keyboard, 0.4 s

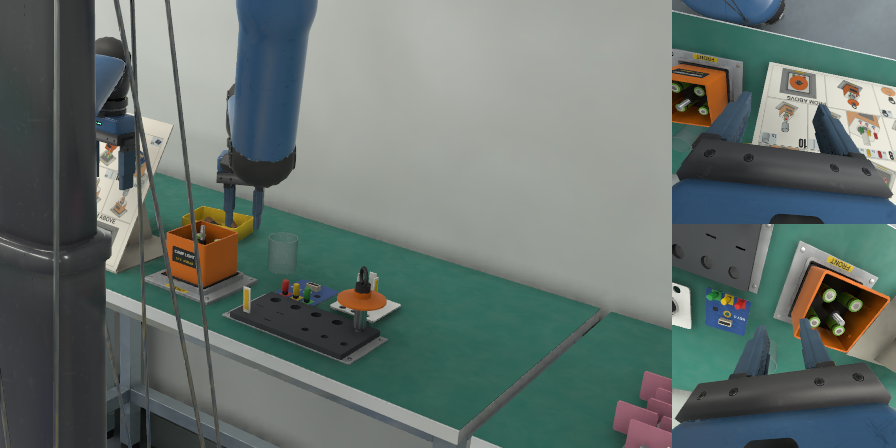R -125 629 1726, 0 100 1, -100 0 7, 40. L -381 584 1786, 0 100 0, -82 0 57, 79. Base. Camera 765, 2 34 94, 100 -7 0

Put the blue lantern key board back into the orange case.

R> d86 f31 w9 e19
